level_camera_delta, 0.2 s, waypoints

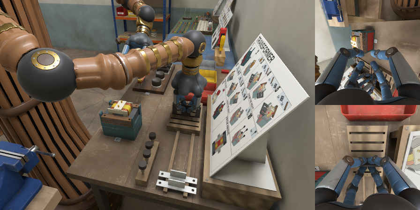R 123 461 641, 4 99 16, 52 12 -85, 12, tips 0 -17 179, 15 -1 180, -1 15 179, -16 0 179. L -102 357 750, -18 70 -69, -56 50 66, 35, tips 0 28 179, 27 0 179, 0 -28 179, -28 0 178. Base. Camera 542, 0 58 82, 100 0 0

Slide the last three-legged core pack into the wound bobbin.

R500500500500500500488t500514493i485501490m501483490r517499491 L500500500500500500501t500500500i501500500m500500500r500500500 B500500500
